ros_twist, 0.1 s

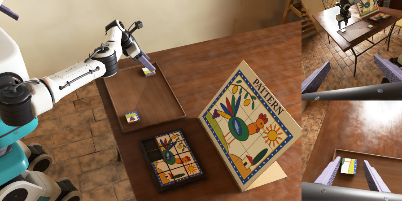R 691 -60 63, 51 -22 -83, -38 -92 1, 66. L 274 364 237, 52 -65 -55, -79 -61 -2, 128. Camera -107 -948 1066, 47 51 -72, 74 -67 0

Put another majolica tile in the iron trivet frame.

right_twist: {linear: {x: 0.002, y: 0.010, z: -0.010}, angular: {x: 0.00, y: 0.00, z: 0.00}}
right_gripper: {position: 0.066}
left_twist: {linear: {x: 0.000, y: 0.000, z: 0.000}, angular: {x: 0.00, y: 0.00, z: 0.00}}
left_gripper: {position: 0.128}
